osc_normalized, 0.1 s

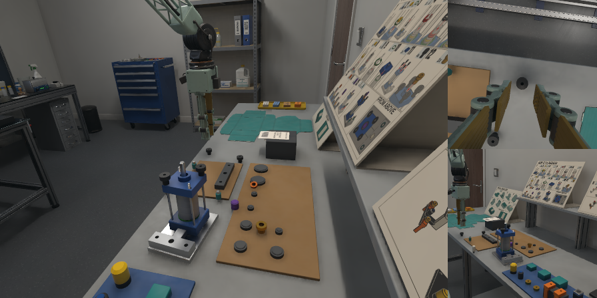R 707 567 900, 0 0 -100, 35 94 0, 39. Camera 707 -368 1248, 6 91 -42, 99 -9 -5

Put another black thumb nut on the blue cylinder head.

[-0.001, -0.001, -0.062, 0.000, 0.000, 0.000, 0.55]
